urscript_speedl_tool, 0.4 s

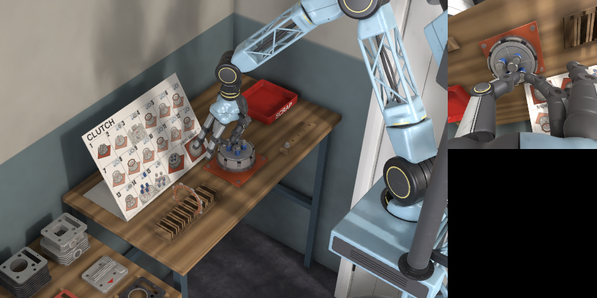R 28 1372 1669, -1 100 0, -85 0 -53, 7, tips 0 -17 176, 30 95 177, 0 13 178, -30 105 172. Base. Camera 1486, 1 65 76, 100 -1 0

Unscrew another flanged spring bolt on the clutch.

speedl(in_tool([0.000, -0.001, -0.002, 0.00, 0.00, -1.82]), a=5)
rq_move(255)
set_thumb([0.000, 0.000, 0.000])
set_index([0.000, 0.000, 0.000])
set_middle([0.000, 0.000, 0.000])
set_ring([0.000, 0.000, 0.000])
set_base([0.000, 0.000, 0.000])
